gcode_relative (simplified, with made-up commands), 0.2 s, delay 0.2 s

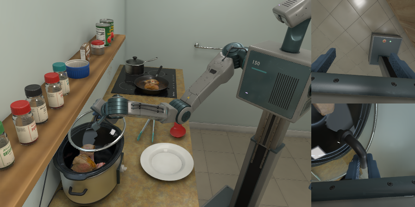R 750 -444 295, -4 -81 -59, 52 -52 68, 14. L 452 378 319, 0 0 -100, 0 -100 0, 110. Camera 1176 352 873, -60 -62 -50, -74 67 6

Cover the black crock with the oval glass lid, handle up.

T1 G91 G1 X13.5 Y5.9 Z-4.6 A0.0 B0.0 C0.0 S0.0
T2 G91 G1 X0.1 Y0.5 Z-0.2
